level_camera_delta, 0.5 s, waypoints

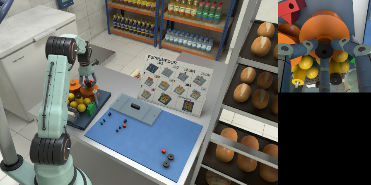R -305 873 1071, 0 100 0, 36 0 -93, 26, tips 0 -21 145, 18 11 146, -19 11 146. Base. Camera 1022, 0 66 75, 100 -1 0

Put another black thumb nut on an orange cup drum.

R500501500500512500505t500496500i503501500m497501500
